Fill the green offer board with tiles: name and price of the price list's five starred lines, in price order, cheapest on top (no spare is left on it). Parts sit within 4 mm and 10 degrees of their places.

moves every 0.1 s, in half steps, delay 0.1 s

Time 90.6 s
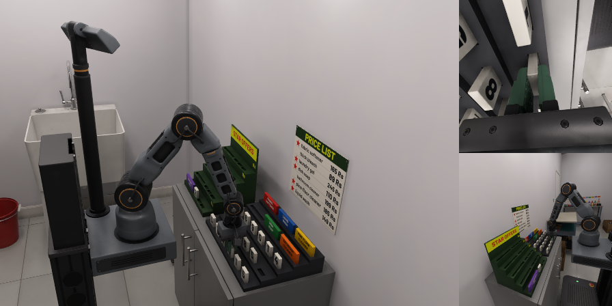C525 R505736542500600500406500466011e464611541

R493434514
R488422532
R478432557
R469452580
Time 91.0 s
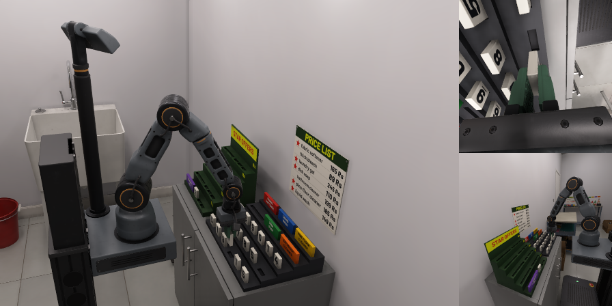C525 R502721549500600500406500466011e450603544

R466476594
R464492601
R464502601
R462508602
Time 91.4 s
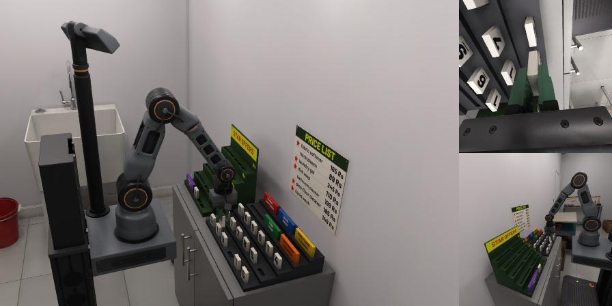C525 R494717570500600500406500466011e444601550

R462508602
R462508602
R464508601
R464508604
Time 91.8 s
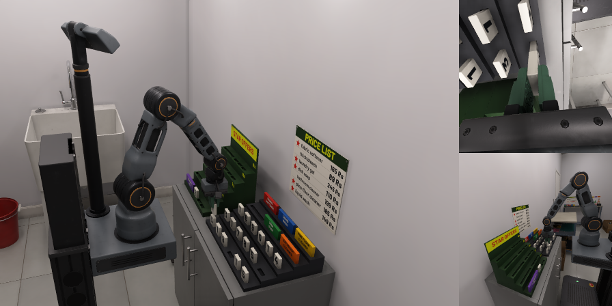C525 R485719595500600500406500466011e443603559

R464508604
R462508602
R462512602
R464516601
